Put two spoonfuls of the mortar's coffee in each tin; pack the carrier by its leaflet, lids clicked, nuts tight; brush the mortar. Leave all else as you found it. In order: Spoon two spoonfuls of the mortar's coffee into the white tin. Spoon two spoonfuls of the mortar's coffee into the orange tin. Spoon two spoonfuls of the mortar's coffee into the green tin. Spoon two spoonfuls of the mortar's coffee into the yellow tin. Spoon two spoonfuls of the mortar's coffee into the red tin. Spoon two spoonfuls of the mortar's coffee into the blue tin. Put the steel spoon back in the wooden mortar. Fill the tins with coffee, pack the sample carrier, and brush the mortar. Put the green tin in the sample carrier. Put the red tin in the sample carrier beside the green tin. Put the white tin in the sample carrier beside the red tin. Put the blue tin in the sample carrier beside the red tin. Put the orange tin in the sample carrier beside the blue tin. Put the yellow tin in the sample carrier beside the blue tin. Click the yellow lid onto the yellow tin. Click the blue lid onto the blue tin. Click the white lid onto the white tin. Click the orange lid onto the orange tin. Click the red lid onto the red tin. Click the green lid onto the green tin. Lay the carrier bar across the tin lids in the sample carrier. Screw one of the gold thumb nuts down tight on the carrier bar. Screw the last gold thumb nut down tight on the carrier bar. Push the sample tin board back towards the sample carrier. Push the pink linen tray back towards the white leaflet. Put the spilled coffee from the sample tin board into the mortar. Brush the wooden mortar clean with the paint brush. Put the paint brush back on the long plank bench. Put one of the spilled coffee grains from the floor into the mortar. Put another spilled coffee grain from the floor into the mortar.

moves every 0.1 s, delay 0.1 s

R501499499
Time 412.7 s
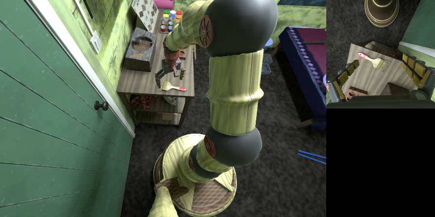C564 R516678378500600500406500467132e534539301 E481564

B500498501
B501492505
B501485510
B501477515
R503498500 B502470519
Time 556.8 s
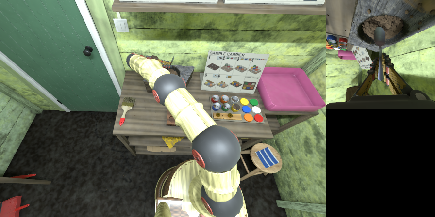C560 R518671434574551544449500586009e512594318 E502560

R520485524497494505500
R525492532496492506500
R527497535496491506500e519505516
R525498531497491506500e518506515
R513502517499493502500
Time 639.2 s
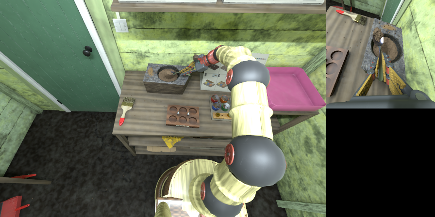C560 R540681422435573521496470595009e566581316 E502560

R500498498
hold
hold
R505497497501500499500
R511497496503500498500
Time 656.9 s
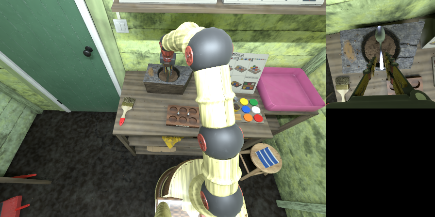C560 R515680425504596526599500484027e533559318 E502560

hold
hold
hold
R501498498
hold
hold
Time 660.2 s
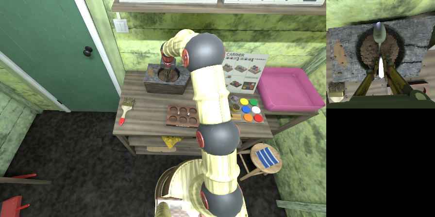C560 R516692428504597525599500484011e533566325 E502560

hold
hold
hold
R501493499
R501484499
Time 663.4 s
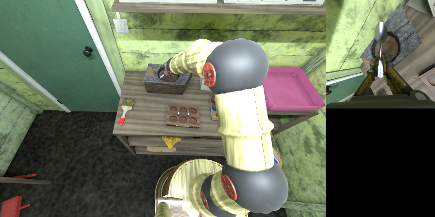C560 R513672417492575565558557441010e540555291 E502560

R501498496507511508500
R501497497507511508500e502526481
R501496496507511508500
R500496498509514510500
R500496499511518513500
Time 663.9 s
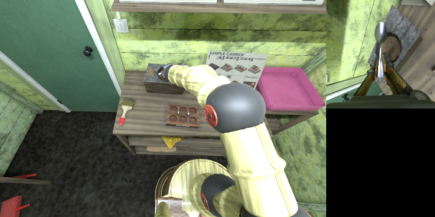C560 R513670416496565576535572440010e542571277 E502560

R500495500512519514500e499534487
R501495502513520514500e493513502
R500496504513520514500
R500497504514521515500
R500495503515523518500
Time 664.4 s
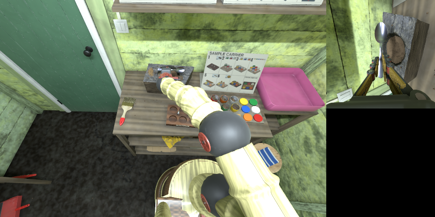C560 R513669418510549586498587451010e539581275 E502560

R500494503517526519500
R500495503517527519500
R500495504517527519500
R500495505517526519500
R501496504517526519500
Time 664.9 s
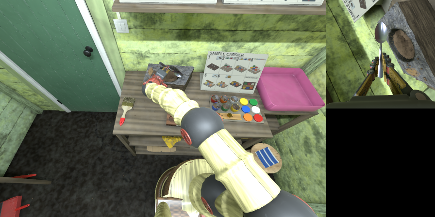C560 R512667421542529586449586496010e527592285 E502560

R501496503516526519500
R500495503516526519500
R500495502517526519500
R500496502517526519500
R500496503516526519500
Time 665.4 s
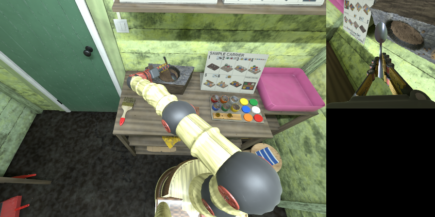C560 R512665423571525566434556550010e515604299 E502560

R500495503516526519500
R499495503517526519500
R499497503516524518500
R500501502513521515500
R501506500510515511500
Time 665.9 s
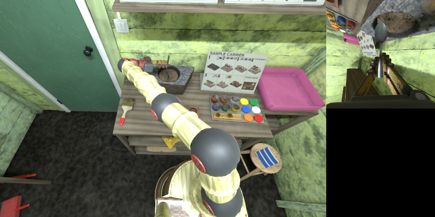C560 R512665425585538536456514589010e507615314 E502560

R500513498506508506500
R501516498
R503514502
R506511505
R507510506
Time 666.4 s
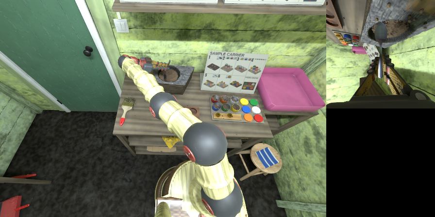C560 R512672426586542530466504594010e506621318 E502560

R508510505
R508508506
R508506506
R509504507
R509499508
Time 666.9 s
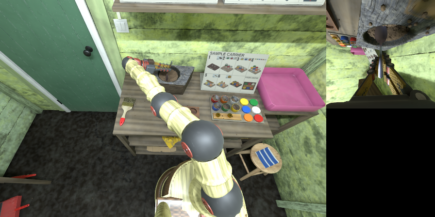C560 R516678430586542530466504594010e507624320 E502560

R509494508
R507485506
R505474502
R502469496500496501500
R499476489500490501500
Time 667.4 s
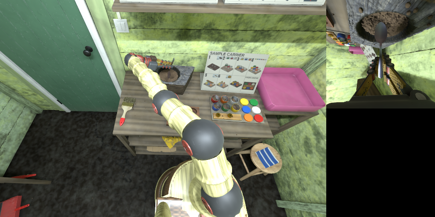C560 R519673433586542530465504594010e509622321 E502560

R497484483500486500500
R496489481500484500500
R494493479500482500500
R495501481500485500500
R498512488499492500500
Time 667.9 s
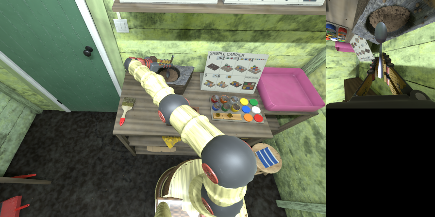C560 R516665425573542555439504579010e518604299 E502560

R500519498
R502517505
R503512507
R505508506
R506508505
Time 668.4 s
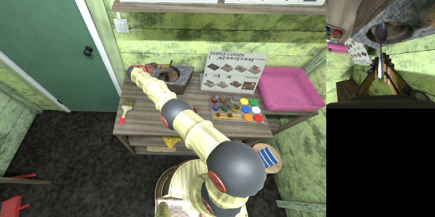C560 R516674426571542556436505577010e517608301 E502560

R505507507
R504507509
R505504511
R505499511
R505492509
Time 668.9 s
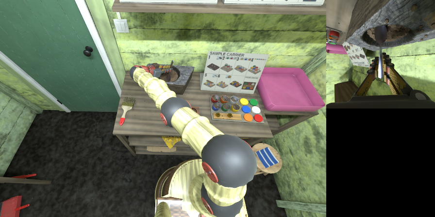C560 R518679431571542557436505577010e517611306 E502560

R505484507
R504474504
R506471507502503499500
R513477518503509497500
R517490525504512495500
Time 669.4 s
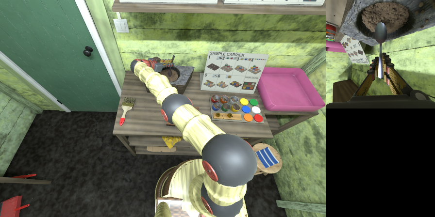C560 R520669436572541556437504577010e517609308 E502560

R514503523504511494500
R509510512504507494500
R503513501504502494500
R498512494
R495509493
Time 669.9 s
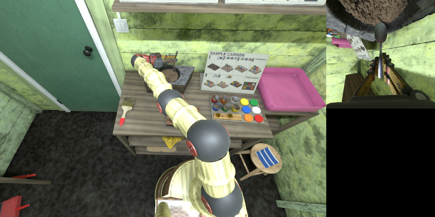C560 R525672444584530546451505587010e513623320 E502560

R499507498499500503500
R507508503494500511500
R511506504492500514500
R507500502495500509500
hold
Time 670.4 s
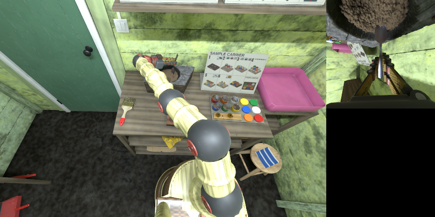C560 R526677445579544543450504586010e515619322 E502560

hold
Re494469513
hold
R502497498
hold
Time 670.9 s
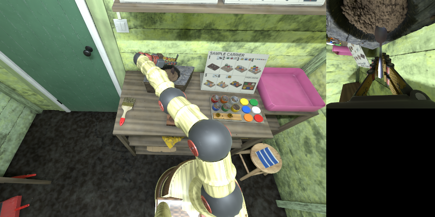C560 R526677445578545543450504586010e515619322 E502560

R503499499499500503500
R509504503494500511500
R514508506489500518500
R515510506487500522500
R514513505487500523500
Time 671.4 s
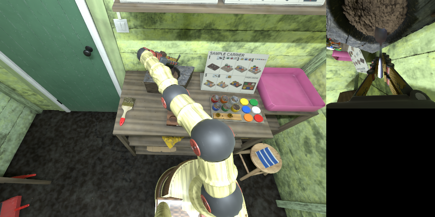C560 R530679447571559539449504586010e519615324 E502560

R512514504488500523500
R508513503489500521500
R502509500492499515500
R497505497495499510500
R494502494497500506500
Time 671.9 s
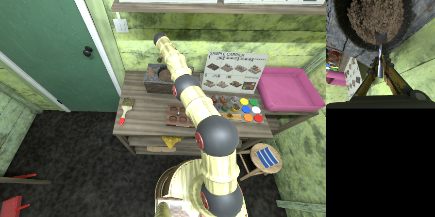C560 R533688449542588522448503585010e529611331 E502560

R495500494497500506500
R500502497493500513500
R507503501489501519500
R513501503487501523500
R514499501487502524500
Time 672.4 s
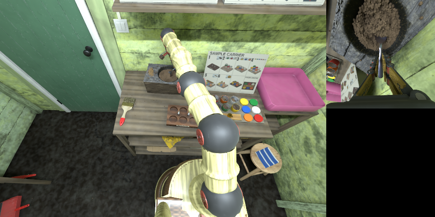C560 R533690449521597510448503585010e538613340 E502560

R515495494489507524500
R514494486490512523500
R511491480491514523500
R507490477491514525500
R503489477491512527500
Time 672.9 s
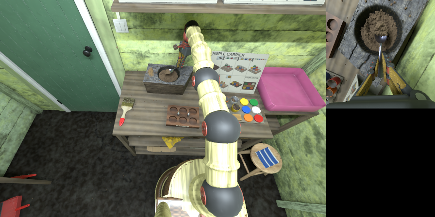C560 R538688444482598493461499592010e551614343 E502560

R501489478492510526500
R502490477494508520500
R503492474496506512500
R505493471499503502500
R507494471500501494500
